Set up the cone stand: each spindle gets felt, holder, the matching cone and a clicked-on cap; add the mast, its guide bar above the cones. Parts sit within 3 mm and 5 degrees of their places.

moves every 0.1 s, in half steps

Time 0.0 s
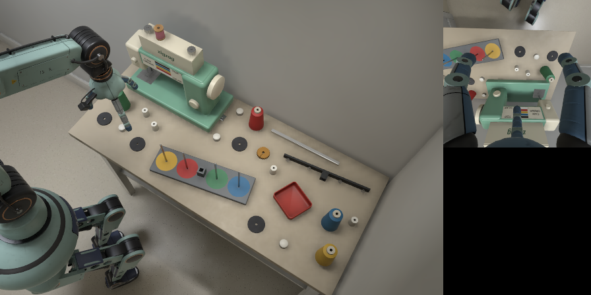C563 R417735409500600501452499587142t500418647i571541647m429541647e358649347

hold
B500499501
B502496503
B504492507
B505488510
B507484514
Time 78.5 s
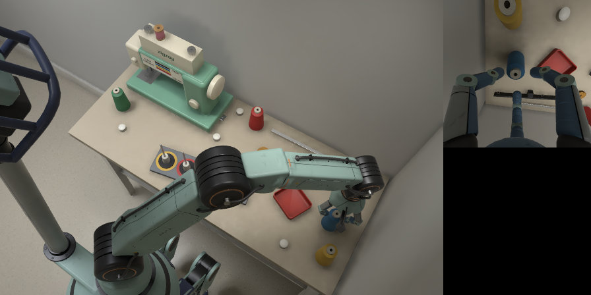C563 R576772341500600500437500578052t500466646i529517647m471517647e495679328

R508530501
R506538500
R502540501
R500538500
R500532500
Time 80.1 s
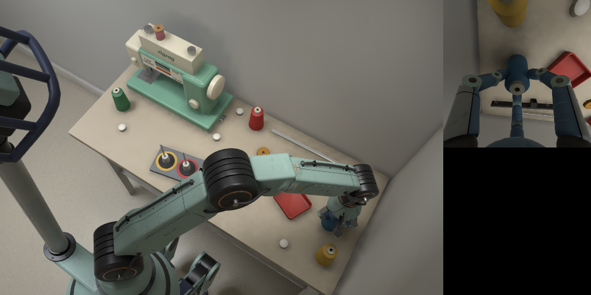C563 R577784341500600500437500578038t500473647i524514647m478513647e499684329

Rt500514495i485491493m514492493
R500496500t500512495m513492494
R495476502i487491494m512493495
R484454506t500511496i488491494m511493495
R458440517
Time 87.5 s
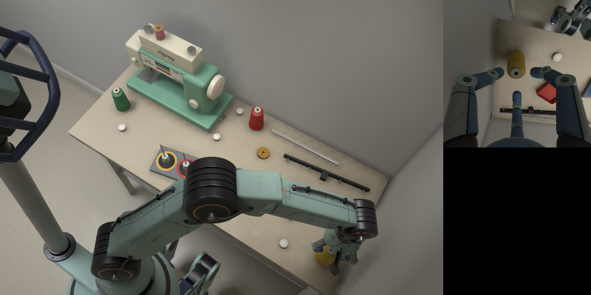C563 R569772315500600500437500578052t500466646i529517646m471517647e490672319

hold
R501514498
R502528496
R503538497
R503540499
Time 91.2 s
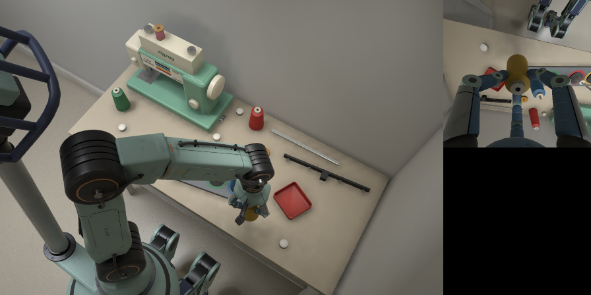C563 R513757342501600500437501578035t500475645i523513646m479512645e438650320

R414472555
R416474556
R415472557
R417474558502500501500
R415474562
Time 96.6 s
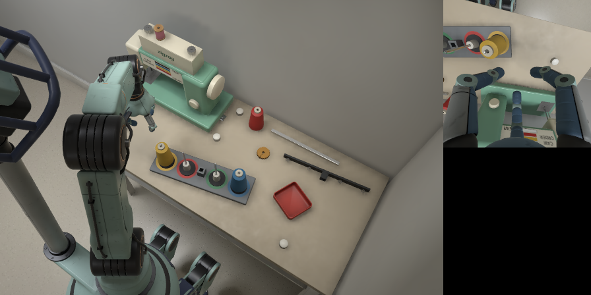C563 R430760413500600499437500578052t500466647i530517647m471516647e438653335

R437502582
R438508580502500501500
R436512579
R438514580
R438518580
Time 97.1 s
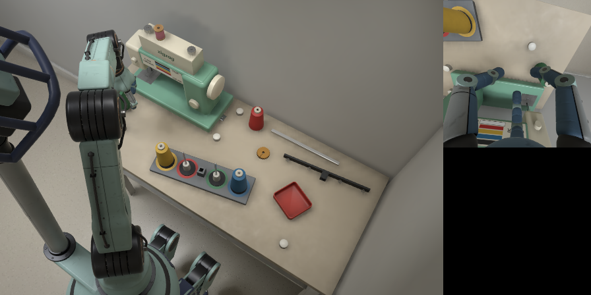C563 R412762435500600499437501578052t500466647i530517647m471516647e431663355

R439522578
R441526577
R445530574503500499500
R457532556
R473530534
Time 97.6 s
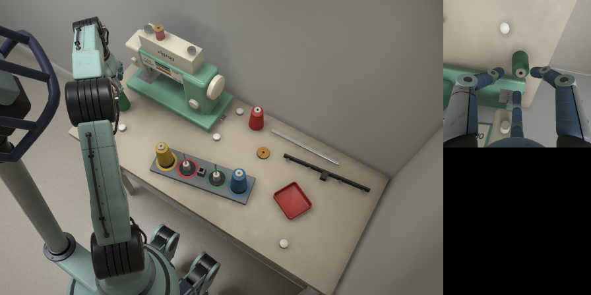C563 R398770453501600499437501578052t500466647i530517647m471516647e422677373

R489518517
hold
hold
hold
R499514497
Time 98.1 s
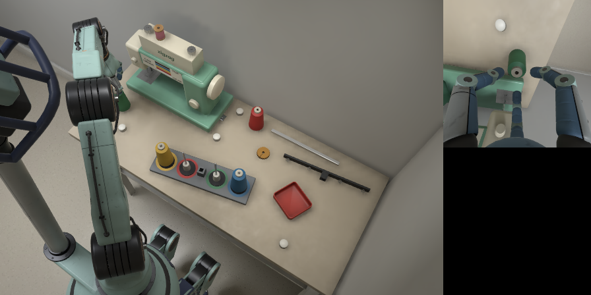C563 R398772454500600500437500578052t500466647i530517647m471516647e421680375

R498530495
R500540496
R500542500
R500540500
R500534500
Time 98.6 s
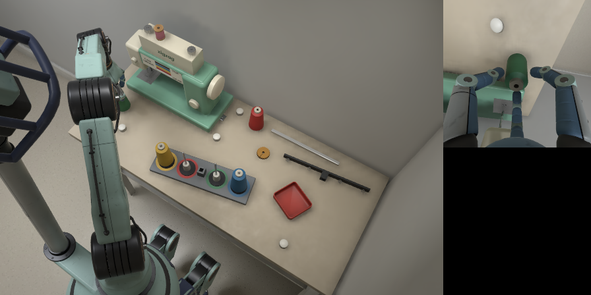C563 R397782453500600500437500578052t500466647i530517647m471516647e420682377

R500518500
R500506500
hold
hold
Rt500506500i494497500m505497500
Rt500502499i497498499m503499499
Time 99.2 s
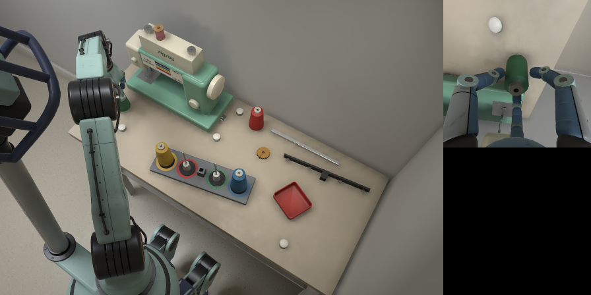C563 R397784454500600500437500578047t500469647i527516647m473515647e420683378

Rt500508498i490494497m510495497
Rt500505500i495497500m504498500
Rt500503501
Rt500501500i497498500m502498500
Rt500508497i489493495m512493495
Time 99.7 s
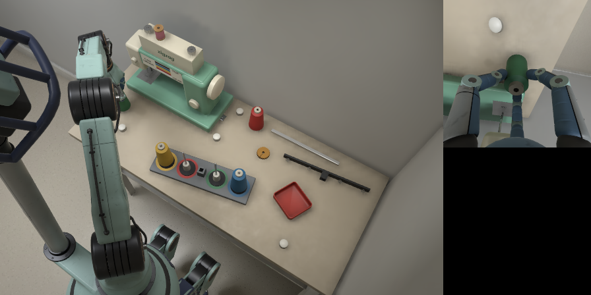C563 R397784454500600500437500578038t500473646i522513647m477513646e420683378

Rt500514494i482489490m519489490
R501498498t500515493i481489489m520489489
R505478493m518489490
R514456487i482490491m518490491
R537446468
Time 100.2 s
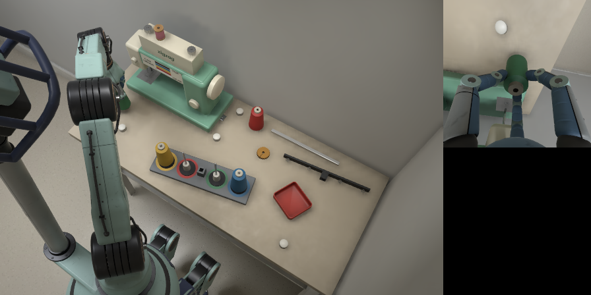C563 R400778451500600500437500578035t500474645i521512645m479512645e421680375

R560448450
R571450441
R574454438
R576456434
R577458435
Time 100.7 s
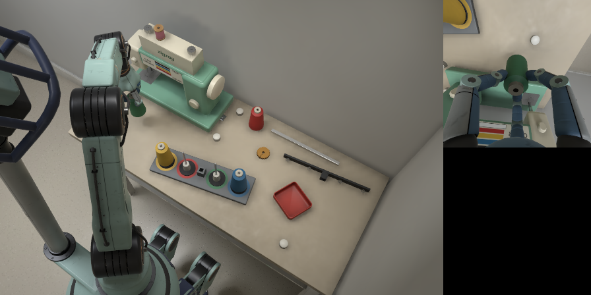C563 R419765435500600501437499578035t500474645i521512645m479513645e432665359

R577460435
R577460435
R576462434
R577462435i483489491m517489491
R577464435
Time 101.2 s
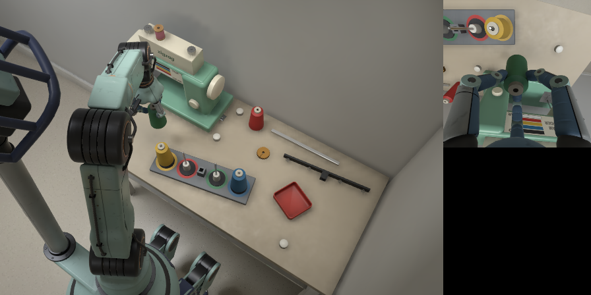C563 R438755419500600501437499578035t500474645i521512645m479512645e439655339

R577464435498500499500
R577466435
R578468433
R577470435
R578470433498500499500
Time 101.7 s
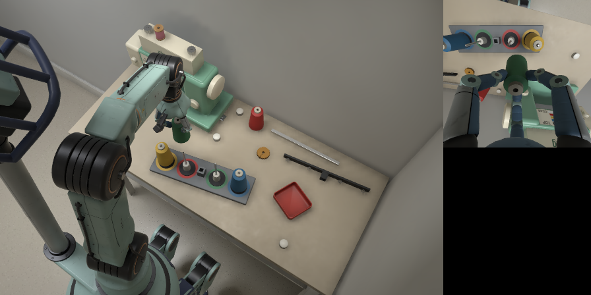C563 R462746399500600501437499578035t500473645i521512645m479512645e439650322

R578476433
R580480434
R580488434
R576498439
R559516453496500498500
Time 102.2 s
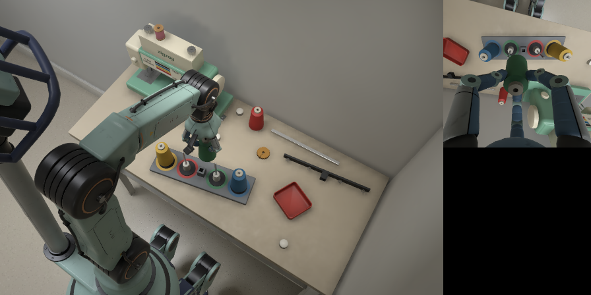C563 R483743381500600501437499578035t500473645i521512645m479512645e435649314

R537528470
R516522487498500499500
hold
hold
hold
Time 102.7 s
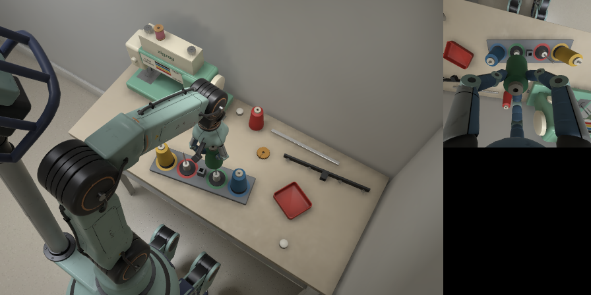C563 R486746379500600500437500578035t500473645i521512645m479512645e435649316

R501516503
R503534503501500498500
R503552503
R502562501
R500564500
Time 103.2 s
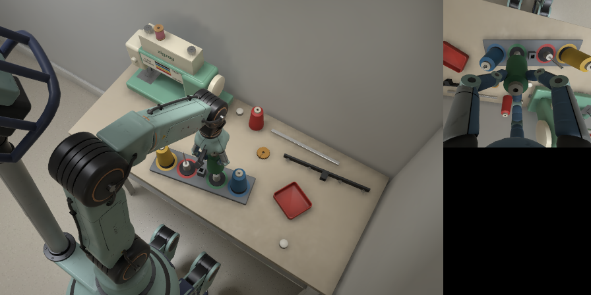C563 R486759379501600500437500578035t500473645i521512645m479512645e438650320

R500560500i484488491m517488491
R500550500
R500544500
R499542502
R499542502
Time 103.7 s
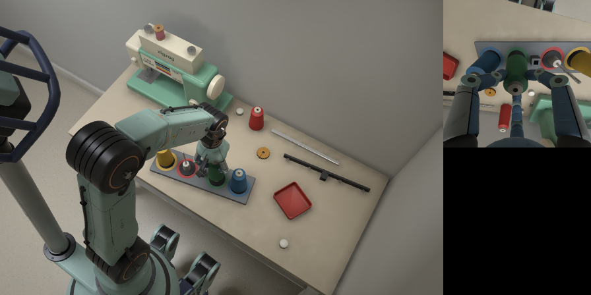C563 R486771379501600500438500578035t500473646i521511645m479512645e444652327

R500540500
R500534500
R500522500
hold
hold
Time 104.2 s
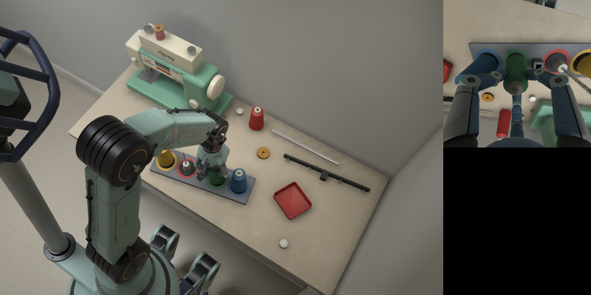C563 R486778379501600500438500578035t500473646i521511645m479512645e447653331

hold
Rt500508497i491495496m508494496
Rt500499500i499500500m501500500
Rt500498500i502501500m498501500
Rt500496500i503502500m497502500
Rt500496500i503502500m497502500
Rt500498500
Ri504502500m497502500
Rt500500501i504502501m497502501
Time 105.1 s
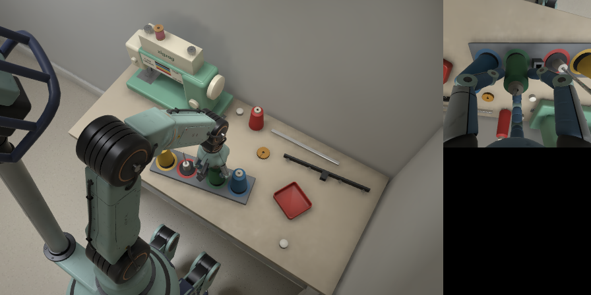C563 R486778379501600500438500578044t500468646i525514646m475514645e447653331

Rt500499501i503502501m497502501
Ri502502501m497502501
R500486500t500499500
R500464500
R508448512500494500500
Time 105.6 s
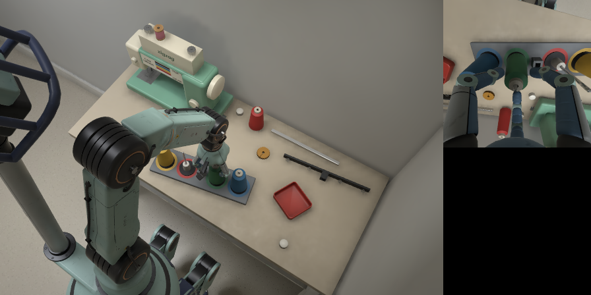C563 R486776379501600500438500578051t500467647i529516647m471517646e445653329

R521440533500484500500
R536446554498476499500
R545464569498470499500
R546480571501466498500
R545488569501466498500
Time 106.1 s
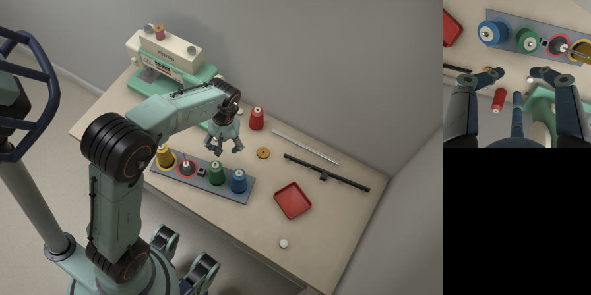C563 R496763394502600500421501561052t500466647i529517647m471517646e449655334

R543490564501466498500
R541494563503464499500
R541498563503464499500
R543500564501466498500
R544502566501466498500
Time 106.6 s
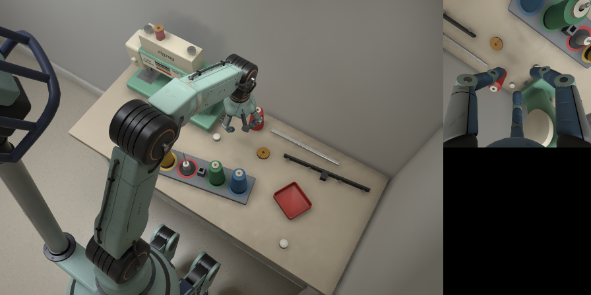C563 R507761411502600501405502532052t500466647i529517647m471517646e458663347

R547506570503466499500
R549516575503466499500
R549528575503470499500
R539538562503478499500
R525542539
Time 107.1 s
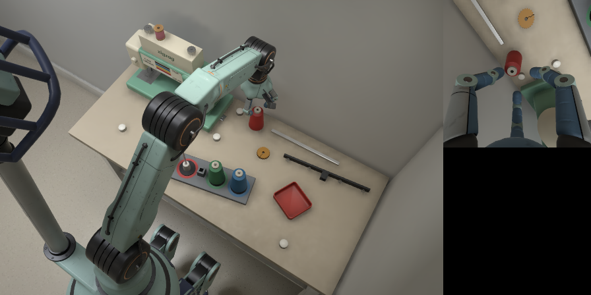C563 R520767430502600503400502503052t500466647i529517647m471517646e469678362

R512534518501498498500
hold
hold
hold
hold
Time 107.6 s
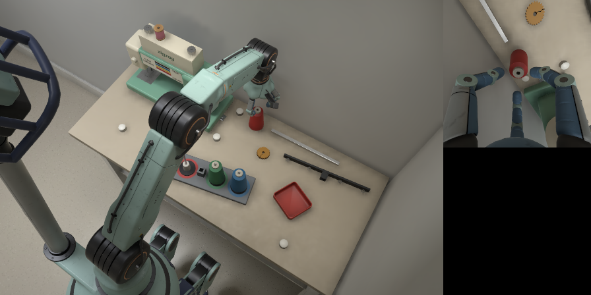C563 R521772433502600503400502502052t500466647i529517647m471517646e470682364

R498516499
R499532497
R499538497
R499540497
R500538500
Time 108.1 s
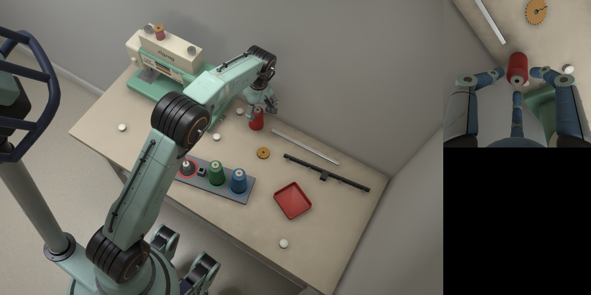C563 R521778432503600503400502502052t500466647i529517647m471517646e471684365

R499534502
R500520500
hold
R500500500
hold
Rt500506500i495498500m505497500
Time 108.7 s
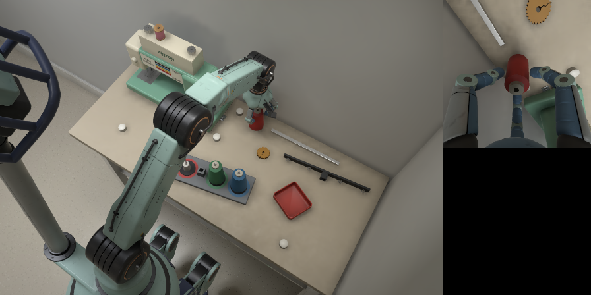C563 R521784432503600503400502503052t500466647i529517647m471517646e472685366

Rt500510500m509495500
Rt500505500i495497500m505497500
Rt500505500i495497500m504498500
Rt500501500i499499500m501500500
Rt500508497i492495496m509495496
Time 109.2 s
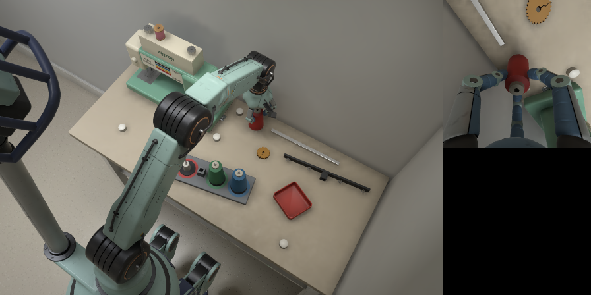C563 R521784432503600503400503503039t500474647i524514647m477514647e472685366

Rt500514494i484490492m517490492
Rt500516493i480488490m520488490
R500496500t500516493
R497476497
R489454491500502500500
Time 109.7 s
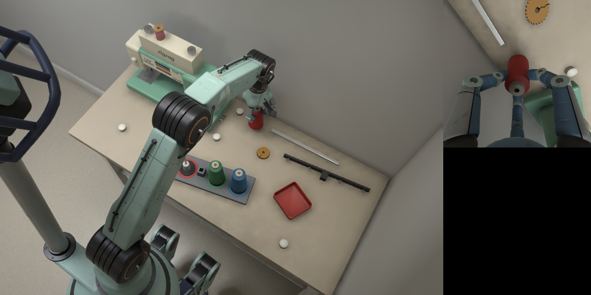C563 R521781432503600503400503503035t500475646i523514646m479513646e471684366

R465438474500512500500t500511496i487492495m512492495
R444432459500520500500t500512496i486491494m513491494
R430434449500528500500t500513495i484490493m515490493
R427438446500532500500t500515493i482489491m517488491
R430444449500534500500t500516493m518488491
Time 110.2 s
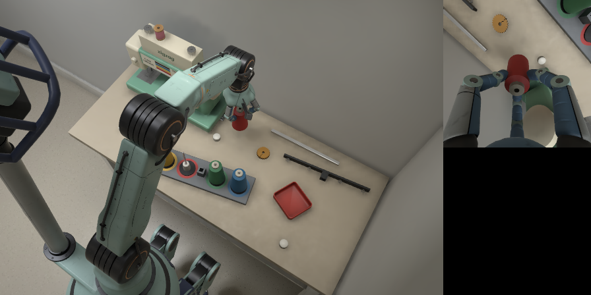C563 R504764420504600503403503525035t500475646i523514646m478513646e460667353

R432446450500536500500
R430448449499538502500
R431450447497538501500
R431452447497538501500
R427454447499538502500
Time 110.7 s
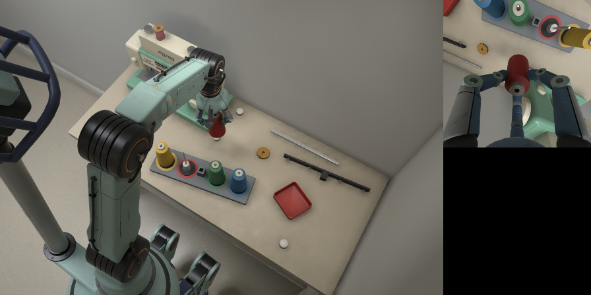C563 R486750406505600502418503557035t500475646i523514646m478513646e446655335

R424456444499536502500
R421460441500534500500
R419472440500530500500
R422484443499524502500
R442508458499514502500
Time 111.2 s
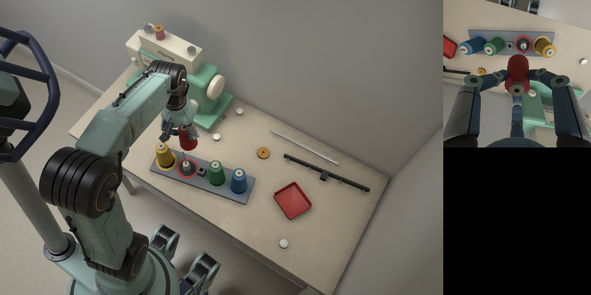C563 R464742391505600501436502577035t500475646i523514646m478513646e436649314

R465526474
R485522489
R496508498
Rt500515494i483488491m517488491
hold
